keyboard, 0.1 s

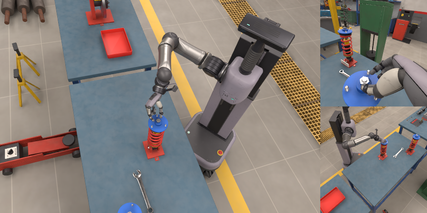R 81 1013 599, 32 75 -58, -87 0 -49, 16, tips 13 20 104, 12 59 105, 5 37 62, -8 34 55. Base. Camera 1349, 8 83 55, 100 -9 0

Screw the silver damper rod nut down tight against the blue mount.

> d1 s1 k2 q3 l1
